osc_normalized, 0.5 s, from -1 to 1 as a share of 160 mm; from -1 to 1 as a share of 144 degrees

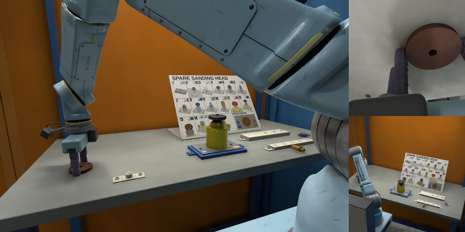R 504 362 13, 0 0 -100, -99 12 0, 56. Camera -29 265 229, 93 -31 -18, -32 -95 -1

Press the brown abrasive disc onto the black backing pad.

[-0.025, -0.181, 0.256, 0.000, 0.000, 0.003, -0.31]
